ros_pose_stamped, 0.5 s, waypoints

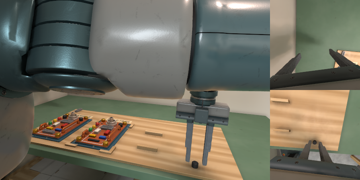R 345 -452 39, 0 0 -100, -22 -98 0, 34. L 804 275 112, 0 0 -100, 8 -100 0, 128. Base. Camera -135 -332 328, 97 13 -20, 14 -99 3
right_pose: {position: {x: 0.3450, y: -0.4520, z: 0.0388}, orientation: {x: -0.994, y: 0.111, z: 0.001, w: 0.001}}
right_gripper: {position: 0.0337}
left_pose: {position: {x: 0.8040, y: 0.2745, z: 0.1123}, orientation: {x: -0.999, y: -0.042, z: -0.001, w: 0.001}}
left_gripper: {position: 0.1280}
base: {forward: 0.0000, left: 0.0000, turn_left: 0.000}

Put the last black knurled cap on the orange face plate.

right_pose: {position: {x: 0.3403, y: -0.4485, z: 0.0305}, orientation: {x: -0.994, y: 0.111, z: 0.001, w: 0.001}}
left_pose: {position: {x: 0.8041, y: 0.2746, z: 0.1121}, orientation: {x: -0.999, y: -0.042, z: -0.001, w: 0.000}}
